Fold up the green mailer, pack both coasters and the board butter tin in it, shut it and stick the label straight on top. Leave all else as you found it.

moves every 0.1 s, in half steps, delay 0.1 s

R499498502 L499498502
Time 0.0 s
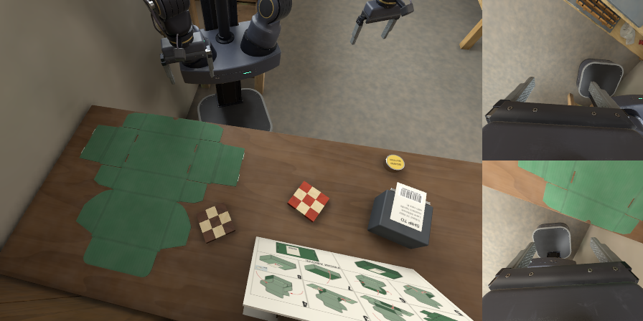C563 R458634388500600500403500477110e410563449 L610647447500600500403500477110e558564500

B504500495
B513500484
B525499468
B537498453
B544497443
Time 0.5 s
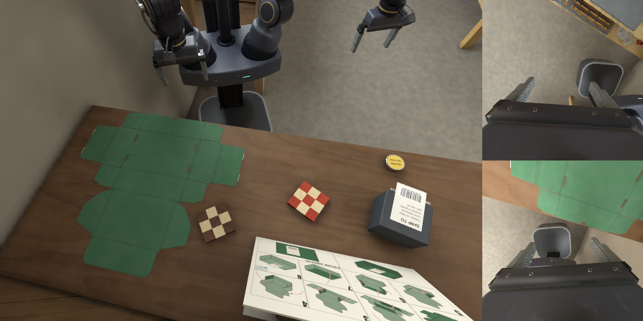C563 R449634379500600500401500488110e408563445 L606647420500600500401500488110e560564482

B551496434
B553496432
B552496434
B547497439
B540498448
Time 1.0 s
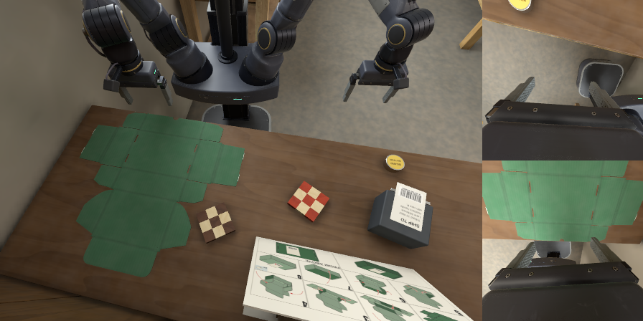C563 R423634361500600500401500512110e400563436 L585647362500600501401500513110e556564434

B532498459
B521499474
R498500504 L498498504
hold
hold
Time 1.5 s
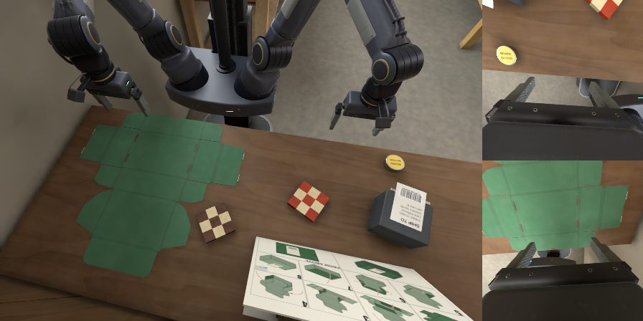C563 R415634358500600500402500519110e396563433 L578647349500600500402500519110e552564419

hold
hold
hold
hold
R494510467500526500466 L455502503493516497460
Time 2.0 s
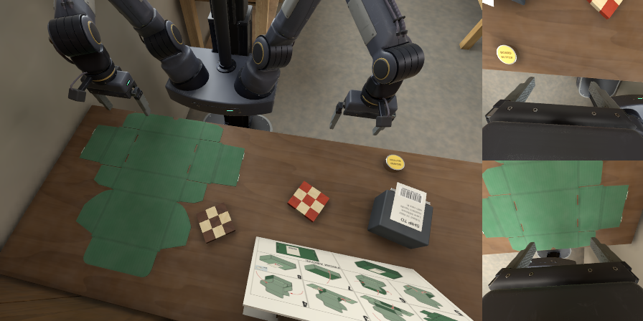C563 R415634357500600500402500521110e396563433 L577647349500600500402500520110e552564418

R488524432500552500500 L410504503485532494460
R481530421500560500500 L394504503482536492460
R480528424498562499500 L396504506482538492500
R479526426497562501500 L396504506483538493500
R475526425497562501500 L394504505483538493500
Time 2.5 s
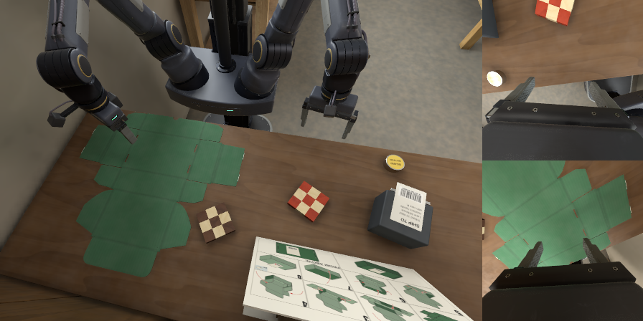C563 R410642335500600501430500571076e400568413 L548649349505598482416514552110e548562431

R474528428498560499500 L396504504483536495500
R471528429500560500500 L394504505483538495460
R472526434500560500500 L396504506483538493460
R471528436497562501500 L396504506483538493460
R471528440497560501500 L396504506483536495460
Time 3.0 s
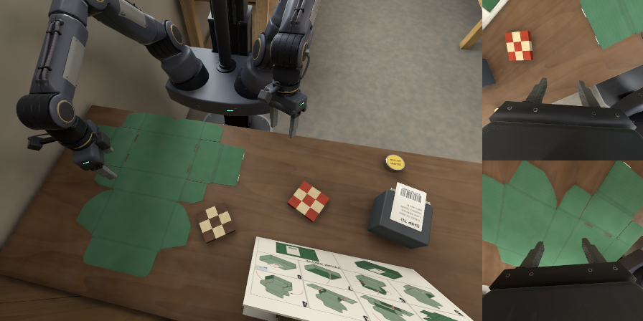C563 R403649318500600501476499597076e404578395 L522651350503594467438528573047e549562435

R468528441497560501500 L393506507483538495460
R468528447498560499500 L396506506483538493467
R470532453500560500500 L396504506483536493500
R471542462500562500500 L393504507483538493500
R474548474497556501500 L396506506483538493500
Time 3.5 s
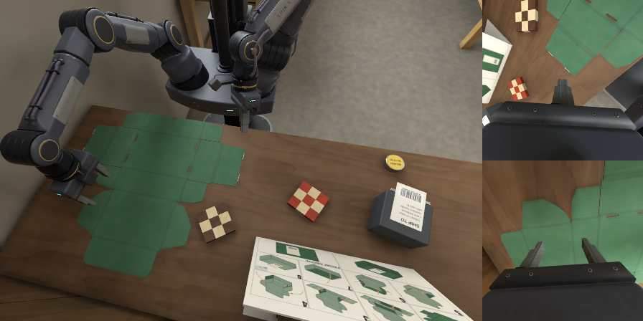C563 R394660303501600501538499592076e405592380 L490652351494587451472546584000e550563421

R483554484497538501500 L393506507483538495500
R492556492500518500500 L393506507483538495500
R499536497 L393506507482538492500e457516402
R500510500 L393504507482538492500e446518408
L397504508483538495500e438518422
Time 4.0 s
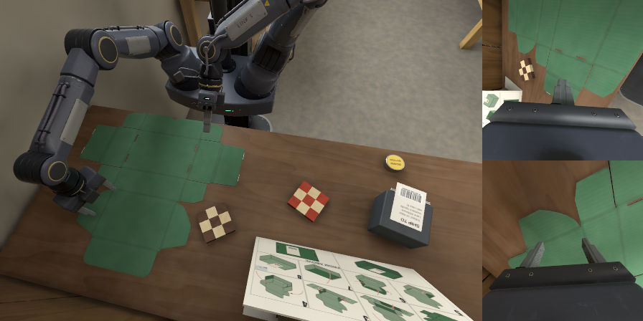C563 R392670301500600500550499587076e405597377 L463654352482580442503559581000e540566395

L396506510483538495500e430520429
L394506510482538492500e426524438
L393506507482538492500
L395510508485532494500
L404520507488524497500
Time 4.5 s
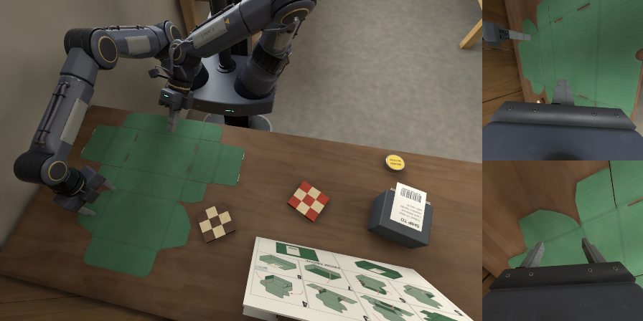C563 R392670301500600500550500587076e405597377 L434656354467572439532569565000e519573379

L428548506494514500500
L459570504
L484550502
L497518501
hold
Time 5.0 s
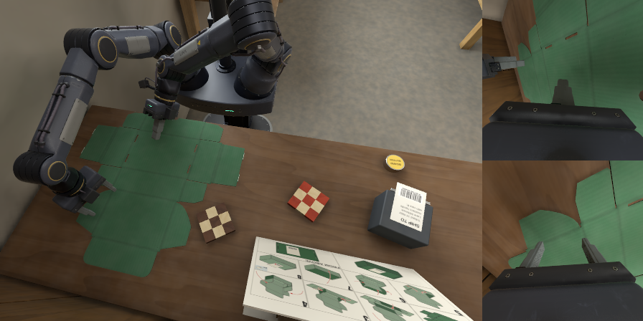C563 R392670301500600500550500587076e405597377 L423668355463571440536571561000e505580373

hold
L502498501
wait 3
R503498503
L503496503
R501496503
hold
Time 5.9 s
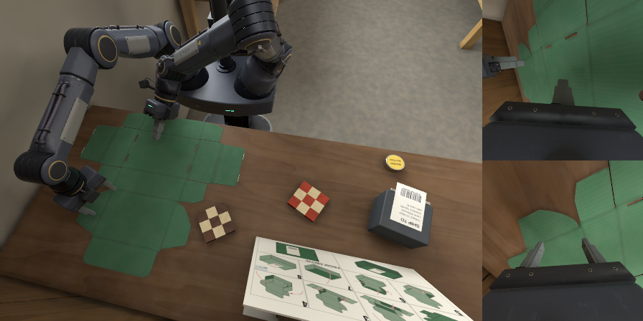C563 R392669301500600500550500587076e405597377 L423667355463571440536571561000e505580373

R501498503
hold
R501510503 L501512503
R500530504499500502500 L501532503498500499500
R498540506 L499540502e476526479
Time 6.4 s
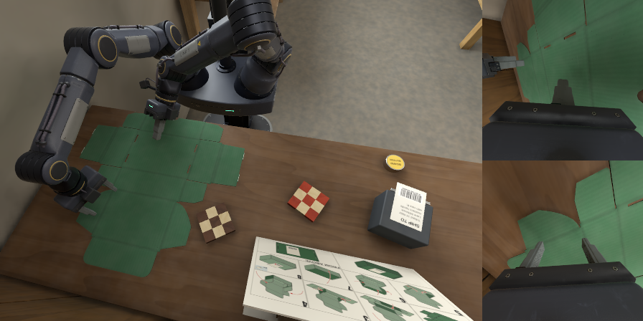C563 R392674301500600500550500587076e405597377 L423672355464570439537571560000e503581372

R498534504 L498534504
R501520503 L501520503
R503506503 L501506503
hold
hold
R501506503 L501506503
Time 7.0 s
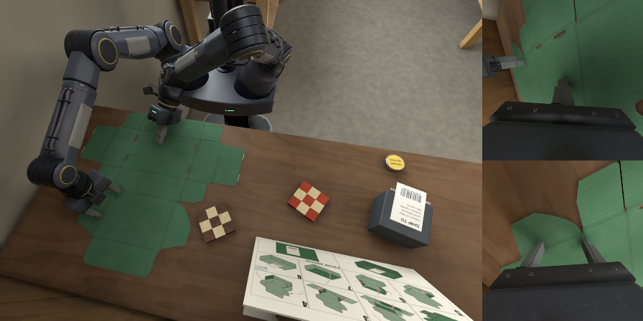C563 R392677301500600500550500587075e405598376 L422675355463570439536572560000e500584370

R501506507 L502506505
R505508530 L505506528
R508508558 L509506556
R504508569 L506508572
R498508566 L499508569
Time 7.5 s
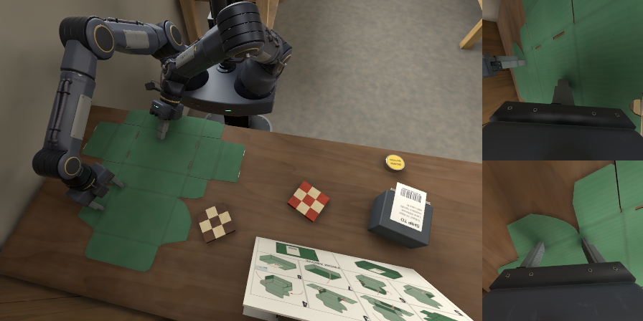C563 R393677312500600499550501587075e404589383 L423675366463569438536573559000e496583372

R485508550 L486510553
R476508536 L478510536
R481508520 L482508523
R489508511 L491510511505502498500
L496508505
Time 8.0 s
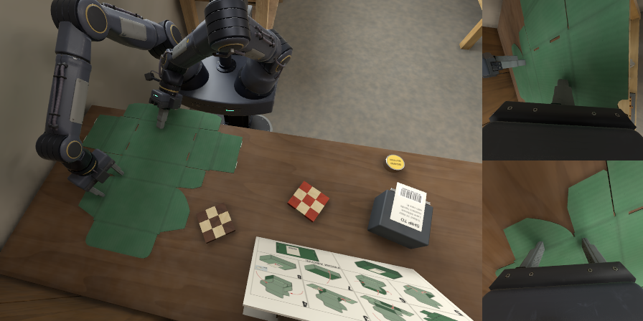C563 R390677318500600500550500587076e402585388 L421676372464570438536572559000e491584375

hold
R496506505
R496496505 L496508505
R494486500 L496510505
R485478463502500501500
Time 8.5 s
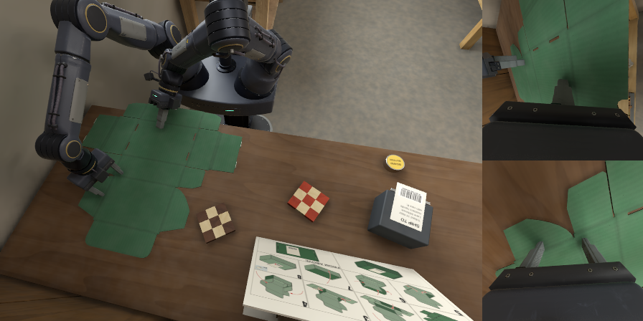C563 R389675317500600500550500587076e402585388 L420676372464570438536572559000e490584375

R473480430505500498500 L498512504
R474492428507500499500
R479498441507500499500
R482500449504500500500
R488512471503500499500
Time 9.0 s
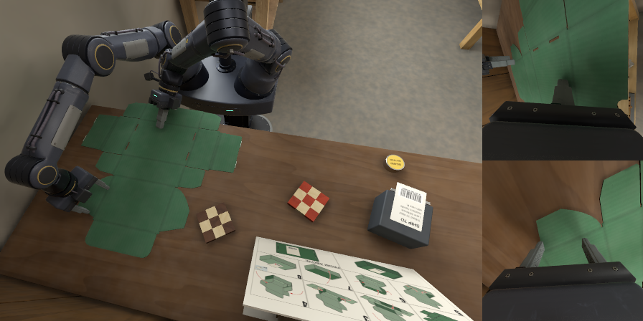C563 R383674301501600506550494586076e401606373 L420676372464570438536572560000e490584375

R498522495
R501516507
R502502512
R503500514
R503500512
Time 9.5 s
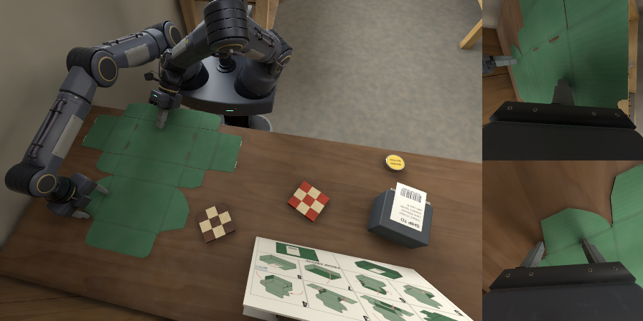C563 R383677301501600506550494586076e401606373 L420676372464570438536572559000e490584375

R502500510
hold
hold
hold
R504494506
R503488508
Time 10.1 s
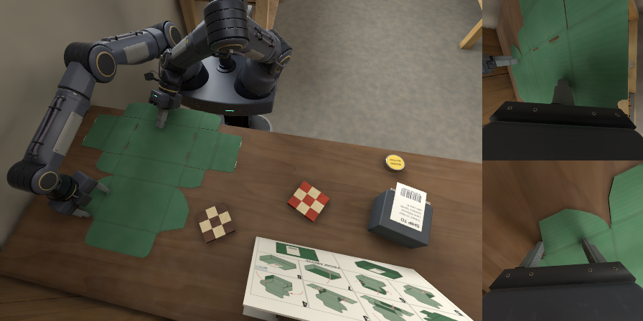C563 R383677302501600506550495586077e401604374 L420676372464570438536572560000e490584375

R502476510
R503464512
R506448518507500499500
R509438525510498498500
R510428539510492496500
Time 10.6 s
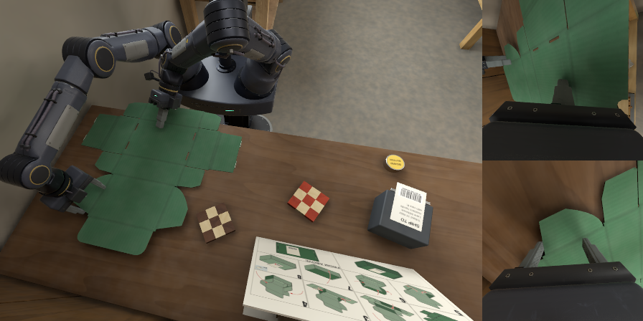C563 R383666304501600508550493586078e401601376 L420676372463570438537572559000e490584375

R511424552511486494500
R512430564511486489507
R510440565505490487500
R509448562502492486500
R508464553500492489500
